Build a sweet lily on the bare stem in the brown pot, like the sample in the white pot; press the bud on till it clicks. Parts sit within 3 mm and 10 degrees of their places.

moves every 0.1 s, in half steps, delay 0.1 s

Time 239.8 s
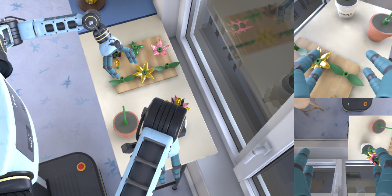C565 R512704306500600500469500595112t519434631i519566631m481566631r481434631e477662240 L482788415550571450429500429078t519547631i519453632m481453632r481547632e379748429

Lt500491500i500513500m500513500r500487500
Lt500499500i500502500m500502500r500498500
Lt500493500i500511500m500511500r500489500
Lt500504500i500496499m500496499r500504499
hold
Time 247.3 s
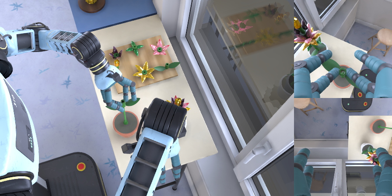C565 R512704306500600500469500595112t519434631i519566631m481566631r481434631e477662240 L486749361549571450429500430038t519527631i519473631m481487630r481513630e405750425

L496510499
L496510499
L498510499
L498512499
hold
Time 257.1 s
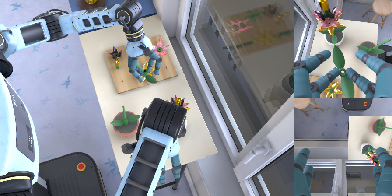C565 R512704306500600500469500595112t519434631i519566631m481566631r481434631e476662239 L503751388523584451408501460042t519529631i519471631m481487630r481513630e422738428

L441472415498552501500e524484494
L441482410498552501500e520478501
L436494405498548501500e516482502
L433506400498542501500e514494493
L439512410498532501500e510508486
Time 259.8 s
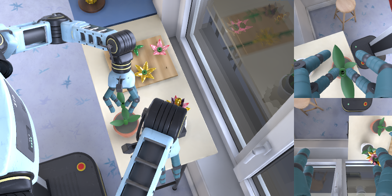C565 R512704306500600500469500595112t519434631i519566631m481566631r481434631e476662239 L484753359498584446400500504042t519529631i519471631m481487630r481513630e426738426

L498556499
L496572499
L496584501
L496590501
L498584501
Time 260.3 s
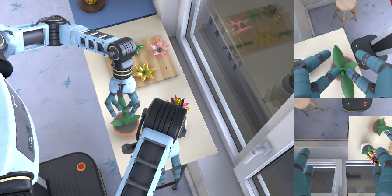C565 R512704306500600500469500595112t519434631i519566631m481566631r481434631e476662239 L484763359498584445400500504042t519529631i519471631m481487630r481513630e422741426

L498574499
L498556499
L496542499
hold
L498512501
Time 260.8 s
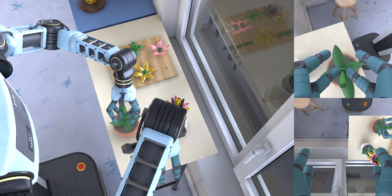C565 R512704306500600500469500595112t519434631i519566631m481566631r481434631e476662239 L484777359498584445400500504042t519529631i519471631m481487630r481513630e419744425

L498504499
hold
hold
hold
L498498499m500507498r500494498
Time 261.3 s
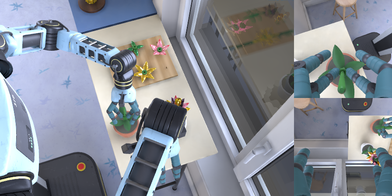C565 R512704306500600500469500595112t519434631i519566631m481566631r481434631e476662239 L484779359498584446400500504042t519529631i519471631m481487630r481513630e418745425

L498496499m500502499r500498499
Lt500501500i500499500m500499500r500501500
L498492501t500503500i500497500m500497500r500503500
L499482512t500506500i500494500m500495500r500505500
L499466527t500503500i500496500m500484500r500516500
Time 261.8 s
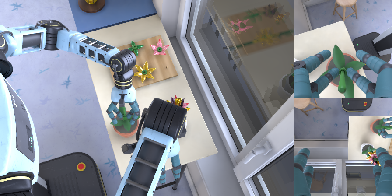C565 R512704306500600500469500595112t519434631i519566631m481566631r481434631e476662239 L484779359498584446400500504044t519530631i519470631m481485630r481514630e418745425

L500442549500494500500t500499500i500500501r500515501e493482521
L500422570500486500500
L505416592498474499500i500502500
L507424609498464499500t500499500
L510446622498456499500m500499501
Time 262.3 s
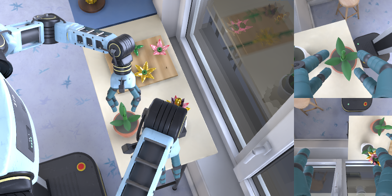C565 R512704306499600500469500595112t519434631i519566631m481566631r481434631e476662239 L485767369502584445400501498047t519532631i519468631m481470631r481530631e416741430

L510472631500452500500r500501500
L511498633500450500500
L513518634500448500500
L514536632498448499500
L514548630500448500500
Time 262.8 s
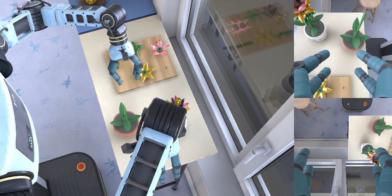C565 R512704306500600500469500595112t519434631i519566631m481566631r481434631e476662239 L488762395519583448406500466046t519531631i519469631m481469631r481531631e404735438

L513558627501448498500
L511564625501448498500e460502504
L510568622501448498500
L510570622501448498500
L510570620500448500500
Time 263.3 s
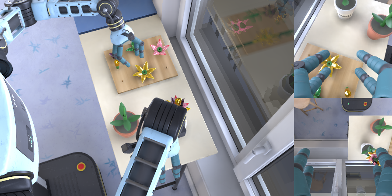C565 R512704306500600500469500595112t519434631i519566631m481566631r481434631e477662239 L491773420537582456423500436046t519531631i519469631m481469631r481531631e394733441

L510570620500450500500
L510570620501454498500
L509568616502458499500
L507560599502468499500
L505546578502480501500
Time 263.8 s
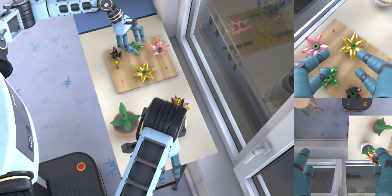C565 R512704306500600500469500595112t519434631i519566631m481566631r481434631e477662239 L494787445549582469448499415046t519531631i519469631m481469631r481531631e393735440

L503530546
hold
L500506506
hold
hold
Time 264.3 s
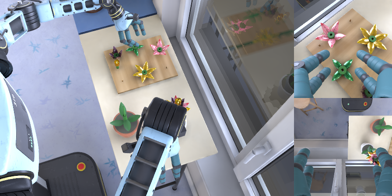C565 R512704306500600500469500595112t519434631i519566631m481566631r481434631e476662239 L495793455551582474455499411046t519531631i519469631m481469631r481531631e397737438

hold
hold
hold
hold
L501496496
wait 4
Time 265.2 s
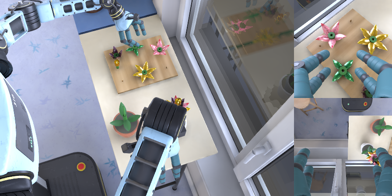C565 R512704306500600500469500595112t519434631i519566631m481566631r481434631e477662239 L495793455551582474456500410046t519531631i519469631m481469631r481531631e397737438

L499508498503498503500t500498500i500503500m500504500r500497500
L499518498506498510500t500491498i500514497m500514497r500486497
L499532496509498515500t500497499i500504499m500504499r500496499
L501540496511500519500t500489498i500515497m500515496r500485496
L501548496510500517500t500500501i500497501m500497501r500503501
L499554496507500512500
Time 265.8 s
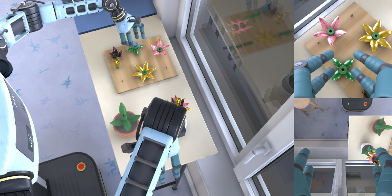C565 R512704306500600500469500595112t519434631i519566631m481566631r481434631e477662239 L495798455546586478456500410030t519524630i519478629m481478630r481522629e400737438

L497550497t500504501i500493502
L497540497
L498524499
L499512498
hold
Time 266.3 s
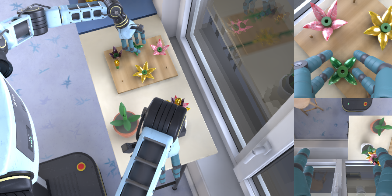C565 R512704306500600500469500595112t519434631i519566631m481566631r481434631e476662239 L495807455541589480456500410035t519526631i519474631m481474631r481526631e404739435

hold
hold
hold
Lm500505502r500495502
Lm500510498r500490499
Lm500511497r500489498
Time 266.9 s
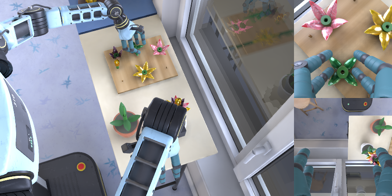C565 R512704306500600500469500595112t519434631i519566631m481566631r481434631e476662239 L495808455541589480456500410035t519526631i519474631m481476632r481524632e404740435

Lm500512497r500488497
Lm500510498r500489497
Lm500510497r500488496
Lm500511496
Lr500489496
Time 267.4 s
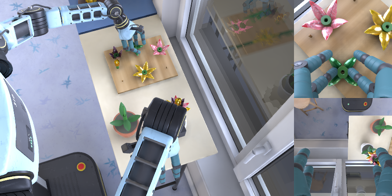C565 R512704306500600500469500595112t519434631i519566631m481566631r481434631e476662239 L495807455541589480456500410035t519526631i519474631m481483631r481517631e404740435

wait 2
L499480498
L498460493
L495434470
L494416443e462484519
L491408413e458484518
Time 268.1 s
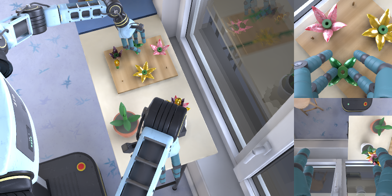C565 R512704306499600500469500595112t519434631i519566631m481566631r481434631e476662239 L495803454541589481456501410035t519526631i519474631m481483630r481517631e402738437

L488408394
L488412379
L487416373
L488418371498502501500
L488418371498504501500
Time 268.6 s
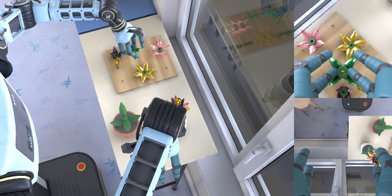C565 R512704306499600500469500595112t519434631i519566631m481566631r481434631e477662240 L494785434542589482457502410035t519526631i519474631m481483630r481517631e394735440

L488418371
L488416371
L488416371
L488416371e550518482
L488418371498502499500
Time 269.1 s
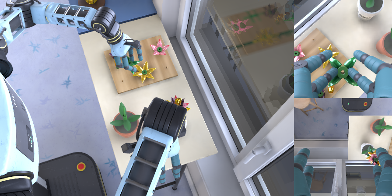C565 R512704306500600500469500595112t519434631i519566631m481566631r481434631e477662240 L492769409541589481455501410035t519526631i519474631m481483630r481517631e397734440

L486420370
L487426368
L488434365500502500500
L488450363
L487468366
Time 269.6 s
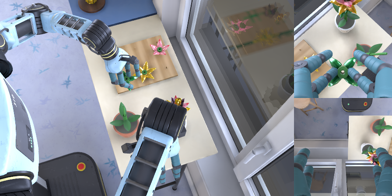C565 R512704306500600500469500595112t519434631i519566631m481566631r481434631e477662240 L490754383541589480455501411035t519526631i519474631m481483630r481517631e411737435

L488486385e571520442
L490498413
L491502446
hold
hold
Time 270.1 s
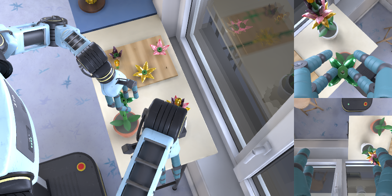C565 R512704306500600500469500595112t519434631i519566631m481566631r481434631e476662240 L488751362541589480455501411035t519526631i519474631m481483630r481517631e424740425

L497500497
hold
L498500499
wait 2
L498500501
L497500503
hold
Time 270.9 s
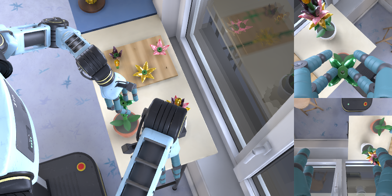C565 R512704306500600500469500595112t519434631i519566631m481566631r481434631e477662239 L488751361541589480454501411035t519526631i519474631m481483630r481517631e425741424

hold
hold
L496500499
L496502499
L494506498
L494508498
